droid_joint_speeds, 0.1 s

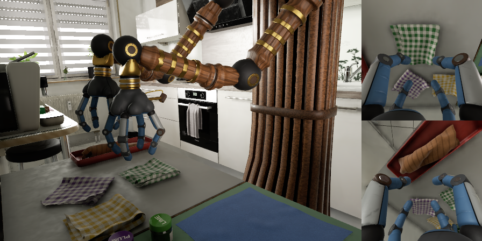R joints 45 38 -65 97 32 -104 -67, 722 -246 900, 14 0 -99, -9 100 -1, 84, tips 0 -52 179, 51 0 179, 0 52 179, -52 0 179. L joints -46 34 34 81 -20 -106 -35, 708 -21 865, 3 0 -100, -70 71 -2, 84, tips 0 52 179, 52 0 179, 0 -52 178, -52 0 179. Torso joints 434. Base. Camera 1007 630 1100, -58 -79 -22, -80 60 -5

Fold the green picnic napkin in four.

[0.00, 0.00, 0.00, 0.00, 0.00, 0.00, 0.00, 0.57, 0.000, 0.000, 0.000, 0.000, 0.000, 0.000, 0.000, 0.000, 0.000, 0.000, 0.000, 0.000, -0.11, -0.14, 0.01, 0.14, 0.06, -0.01, 0.08, 0.57, 0.000, 0.000, 0.000, 0.000, 0.000, 0.000, 0.000, 0.000, 0.000, 0.000, 0.000, 0.000, 0.000, 0.000, 0.000, 0.00]
